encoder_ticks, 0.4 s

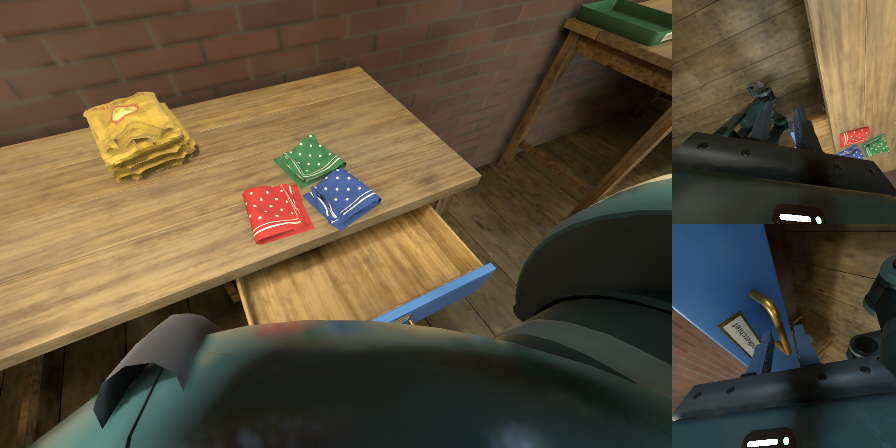R joints 16 68 -110 122 -75 -58 42, 196 -203 721, 74 40 -54, -58 0 -81, 30. L joints 97 90 -64 131 112 -109 -78, 281 348 1094, 7 -5 -100, 83 -55 9, 29. Torso joints 385. Base. Head -25 52. Camera 97 -32 1306, 56 -26 -79, -42 -91 0
2228,2821,796,3433,1195,1393,2525,30,3151,3077,1321,3541,3324,805,1162,29,385,0,0,2048,1763,2639

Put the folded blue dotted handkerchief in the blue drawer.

2208,2869,781,3454,1141,1382,2553,30,3151,3077,1321,3541,3324,805,1162,29,385,0,0,2048,1764,2639
